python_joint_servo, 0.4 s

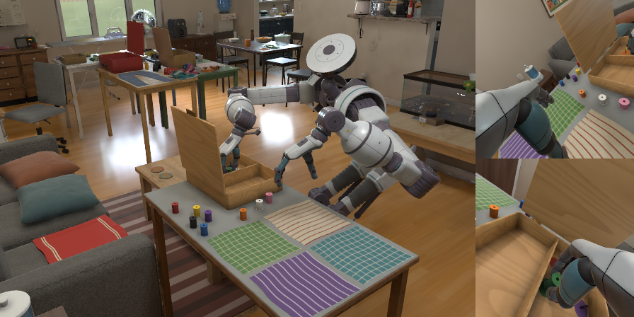R joints 123 22 -87 107 53 -76 67, 736 139 70, 0 0 -100, 93 36 0, 21, tips 22 36 153, 30 79 155, 6 77 154. L joints 30 72 40 114 76 -91 12, 583 594 219, 0 0 -100, -100 0 0, 119, tips 21 13 152, 30 -130 154, 6 -130 154. Torso joints 264. Base. Camera 1130 1917 915, -22 -89 -40, -97 25 -3
right.servo_j([2.145, 0.384, -1.524, 1.862, 0.928, -1.334, 1.173])
right.gripper.move(0.021)
right.move_thumb(0.022, 0.036, 0.153)
right.move_index(0.030, 0.079, 0.155)
right.move_middle(0.006, 0.077, 0.154)
left.servo_j([0.518, 1.257, 0.706, 1.995, 1.330, -1.581, 0.211])
left.gripper.move(0.119)
left.move_thumb(0.021, 0.013, 0.152)
left.move_index(0.030, -0.130, 0.154)
left.move_middle(0.006, -0.130, 0.154)
torso.move(0.264)
base.move(0.000, 0.000, 0.000)

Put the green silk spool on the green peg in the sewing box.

right.servo_j([2.132, 0.384, -1.529, 1.861, 0.914, -1.328, 1.175])
right.gripper.move(0.006)
right.move_thumb(0.021, 0.039, 0.153)
right.move_index(0.030, 0.075, 0.154)
